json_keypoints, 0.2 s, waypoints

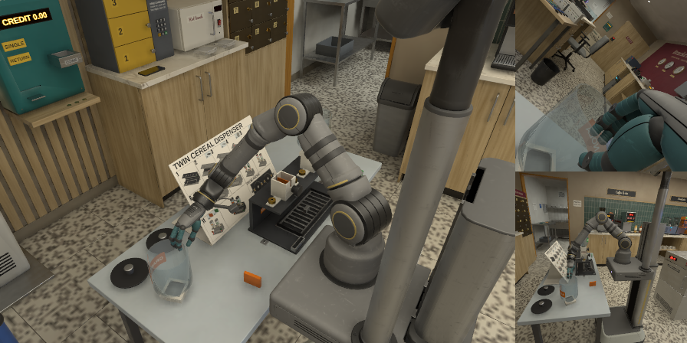R 470 163 151, 5 34 -94, 12 93 34, 20, tips 12 23 105, 18 56 106, 4 56 105. Base. Camera -110 613 887, 48 -66 -57, -81 -58 -1
{"arm": {"points": [464.0, 122.5, 263.7, 467.6, 144.7, 144.1, 472.2, 182.0, 157.9], "thumb": [12.4, 23.3, 104.8], "index": [17.5, 55.9, 105.7], "middle": [3.5, 55.8, 105.4]}, "base": [0.0, 0.0, 0.000]}

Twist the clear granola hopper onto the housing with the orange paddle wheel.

{"arm": {"points": [464.6, 123.1, 264.0, 468.2, 149.9, 146.2, 471.6, 176.7, 156.0], "thumb": [12.4, 29.3, 104.8], "index": [17.5, 49.9, 105.7], "middle": [3.5, 50.8, 105.4]}, "base": [-0.2, 0.0, 0.000]}
